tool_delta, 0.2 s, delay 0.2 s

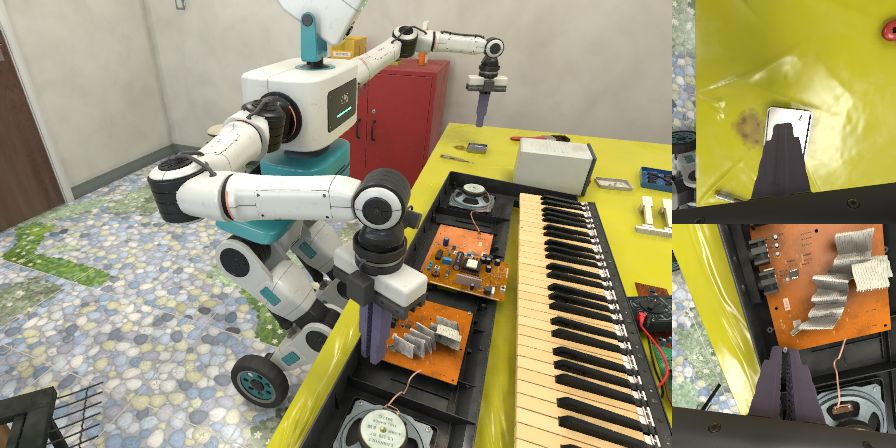R 56 476 442, 0 100 0, 69 0 -72, 7. L 529 424 1485, 0 100 0, 99 0 -11, 0. Base. Camera 516, 0 50 87, 100 0 0

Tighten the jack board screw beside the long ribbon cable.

R504502500500500455503 L500500500 B500500500
